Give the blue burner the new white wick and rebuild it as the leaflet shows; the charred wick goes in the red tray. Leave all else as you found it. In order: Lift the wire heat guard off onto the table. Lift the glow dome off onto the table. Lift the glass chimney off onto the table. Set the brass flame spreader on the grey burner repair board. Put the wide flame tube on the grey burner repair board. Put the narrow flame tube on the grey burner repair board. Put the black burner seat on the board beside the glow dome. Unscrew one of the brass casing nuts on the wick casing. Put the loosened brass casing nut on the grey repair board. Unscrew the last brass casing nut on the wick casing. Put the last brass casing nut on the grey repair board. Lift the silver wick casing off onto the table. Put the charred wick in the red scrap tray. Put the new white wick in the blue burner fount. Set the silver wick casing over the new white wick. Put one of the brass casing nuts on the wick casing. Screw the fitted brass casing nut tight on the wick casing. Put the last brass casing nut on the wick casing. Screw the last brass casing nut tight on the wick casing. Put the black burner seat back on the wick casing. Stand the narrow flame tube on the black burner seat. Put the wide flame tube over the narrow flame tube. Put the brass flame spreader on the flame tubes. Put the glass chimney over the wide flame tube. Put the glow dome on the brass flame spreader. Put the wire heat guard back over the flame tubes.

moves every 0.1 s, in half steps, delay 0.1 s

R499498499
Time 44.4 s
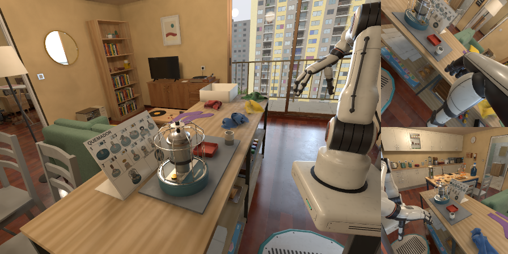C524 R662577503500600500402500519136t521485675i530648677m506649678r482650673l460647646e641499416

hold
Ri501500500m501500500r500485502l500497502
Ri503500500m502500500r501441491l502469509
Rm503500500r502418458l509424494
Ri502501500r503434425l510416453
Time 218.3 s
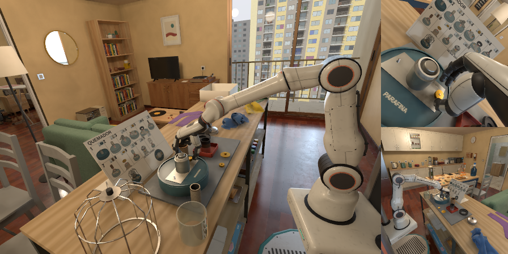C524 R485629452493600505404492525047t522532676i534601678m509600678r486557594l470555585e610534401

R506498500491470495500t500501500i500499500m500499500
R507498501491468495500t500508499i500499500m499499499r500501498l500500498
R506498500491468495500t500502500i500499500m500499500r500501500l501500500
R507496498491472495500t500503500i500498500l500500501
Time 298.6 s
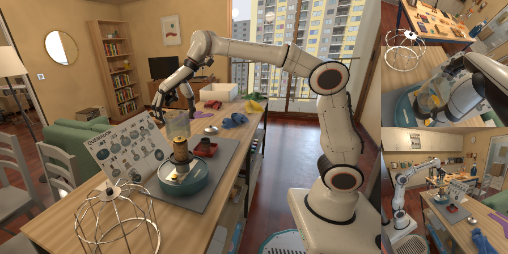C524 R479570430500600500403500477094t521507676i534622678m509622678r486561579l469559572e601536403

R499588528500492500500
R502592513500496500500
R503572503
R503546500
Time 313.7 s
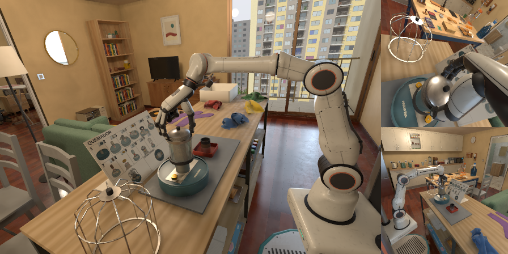C524 R479588433501600499404501472089t522509677i534618678m509621678r485561579l469559572e602536404

R503510500
R501512501
hold
hold
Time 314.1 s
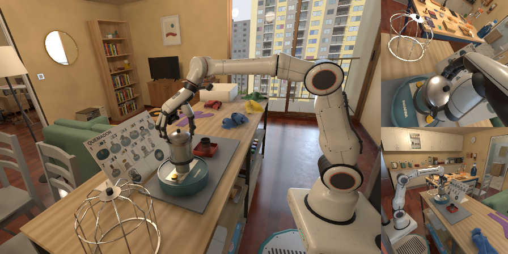C524 R479590433501600499404501472089t522509677i534618678m509621678r485561579l469559572e602536404

hold
Rt500508500i499496500m500496500
R504498498t501500500i500500501m500499500l500500501
Rt500499500i500501500m500501500l500500501
R503496500t500498500i500501500m500502500l501500500
Rt500498500i500502500m500503500l501500500
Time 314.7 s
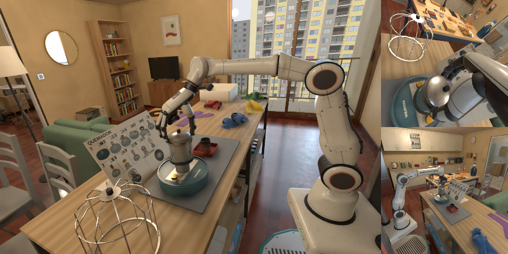C524 R479590433501600499404501472093t522507677i534620679m509622678r485561579l468559572e602536404

R501494499t500497500i500503500m500503500
R501486499t500493500i500510500m500509500r501497504l501498503
R503474500t500495500r501495505l500498504
R501460501i500506499r500498508l501497508
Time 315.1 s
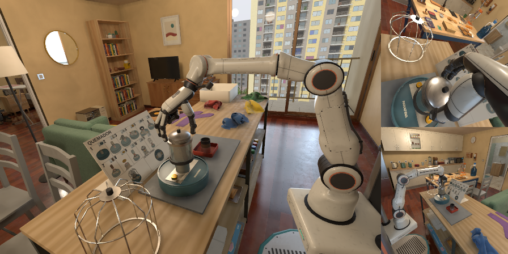C524 R479588433501600499404501472105t522502677i534628679m509629678r486559582l469558574e602536404

R503450500r500499506l501499505
R503456500r500499504
R503470500r500500503l500500502
R500486500r500500503l500500502
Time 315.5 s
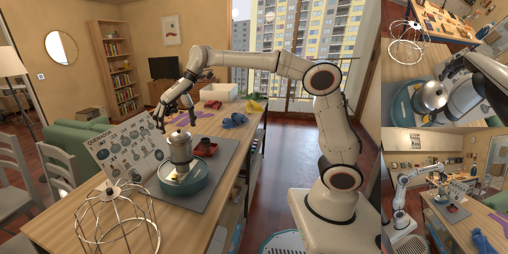C524 R479579433501600499404501472110t522501677i534631678m509632678r486556589l469556580e601536404

Rr500500503l500500502
R503498500r500500503l501500502
Rr500501502
Rl501499502
hold
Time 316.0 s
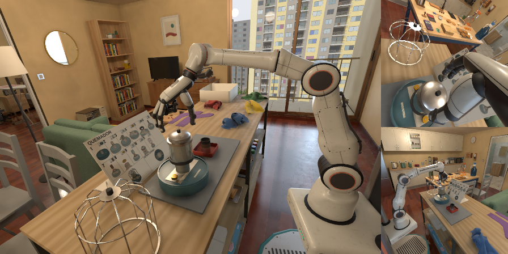C524 R479578433501600499404501472110t522501677i534631678m509632678r486557594l470556584e600537405

R503496500
R503486500e500488500
R503474500e500474500
R503462500e500462500
R503454500e500460500
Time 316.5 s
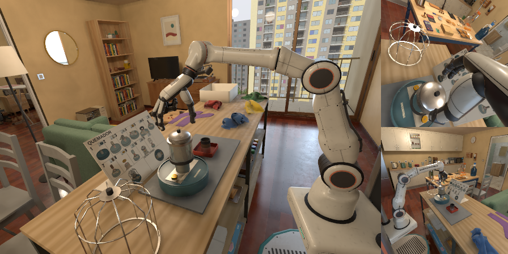C524 R479575433501600499404501472110t522501677i534631678m509632678r486557594l470555585e600534405

R501446501e499460501
R501450501e499460501
R503456500e500458500
R501460499e501458499
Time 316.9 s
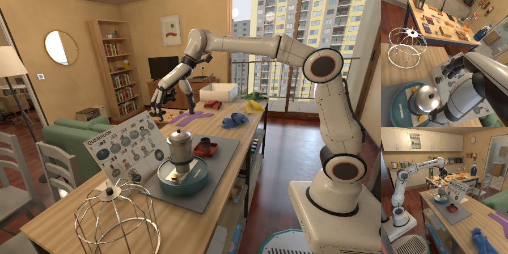C524 R479564433501600499404501472110t522501677i534631678m509632678r486557594l470555585e600523405

R501458499e501458499
R503456500e501458499
R503452500e500458500
R503454500e500458500
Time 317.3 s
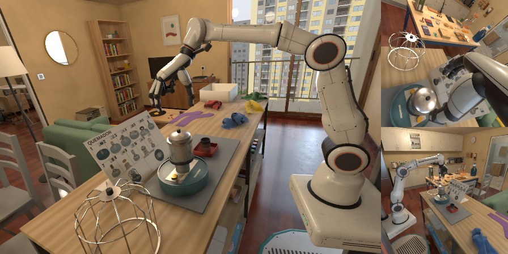C524 R479556433501600499404501472110t522501677i534631678m509632678r486557594l470555585e600516405

R503456500e501458499
R503458500e501456499
R503458500e501456499
R503456500e501456499
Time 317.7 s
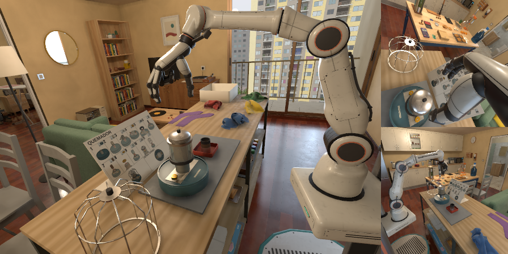C524 R479546433501600499404501472110t522501677i534631678m509632678r486557594l470555585e600504405

R503460500e503456500
R503470500e504460498
R503486500e503478500
hold
